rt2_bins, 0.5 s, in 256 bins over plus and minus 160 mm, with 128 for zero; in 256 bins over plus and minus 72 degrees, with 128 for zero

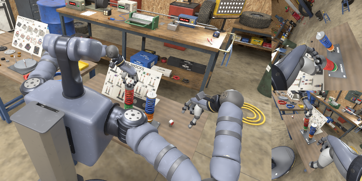R 261 -402 1122, -17 28 -94, 87 50 0, 48, tips 15 4 124, 15 90 125, 6 44 74, -10 40 66, -22 39 60. L 486 -29 1036, 0 0 -100, -31 95 0, 24, tips 16 -27 124, 23 -67 125, 6 -65 125, -10 -41 57, -22 -42 51. Base. Camera -372 -400 1687, 75 29 -60, 39 -92 5

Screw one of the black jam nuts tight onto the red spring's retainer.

0 128 128 128 128 128 128 128 128 128 128 128 128 128 128 128 128 128 128 128 128 128 128 128 128 128 128 128 33 231 128 128 128 128 128 128 128 128 128 128 128 128 128 128 128 128 128 128
